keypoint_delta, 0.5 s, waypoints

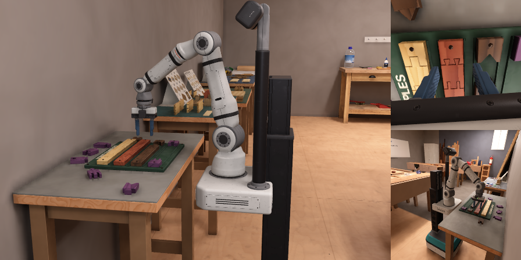R -237 430 1960, 0 100 -1, 99 0 -13, 54. Base. Camera 505, 0 21 98, 100 0 0

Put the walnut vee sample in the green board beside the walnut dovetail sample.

R443519629499500499500500506
